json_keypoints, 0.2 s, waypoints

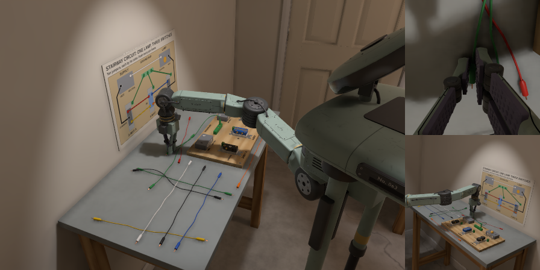R 852 175 23, 0 0 -100, -92 -40 0, 8. Base. Camera -180 715 823, 69 -48 -54, -58 -81 -2
{"arm": {"points": [852.0, 175.5, 143.0, 864.4, 180.9, 22.9, 839.1, 169.9, 23.0]}, "base": [0.0, 0.0, 0.000]}

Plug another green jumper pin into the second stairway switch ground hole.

{"arm": {"points": [852.5, 175.7, 139.7, 871.7, 184.2, 19.6, 832.7, 167.1, 19.7]}}
